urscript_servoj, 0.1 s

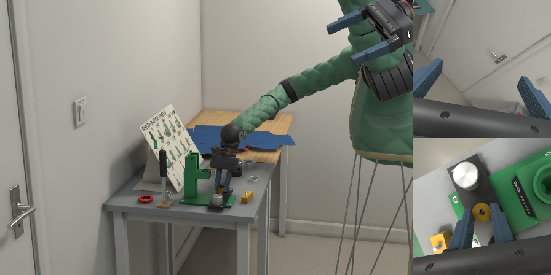R joints 57 44 -87 115 -118 55 -5, 632 -39 56, 11 44 -89, 97 -23 0, 25. L joints 154 9 72 128 90 96 -104, 219 764 703, 88 24 -40, 41 -82 41, 110. Torso joints 805. Base. Camera 235 1937 842, 21 -94 -28, -98 -22 -1
servoj([0.9968, 0.7645, -1.5127, 2.0011, -2.0591, 0.9651, -0.0901]) # right
rq_move(197) # right
servoj([2.6929, 0.1623, 1.2527, 2.2315, 1.5757, 1.6726, -1.8091]) # left
rq_move(0) # left
set_torso([0.805])
set_base([0.000, 0.000, 0.0000])

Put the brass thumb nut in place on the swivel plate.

servoj([0.9948, 0.7645, -1.5125, 1.9989, -2.0633, 0.9639, -0.0889]) # right
rq_move(255) # right
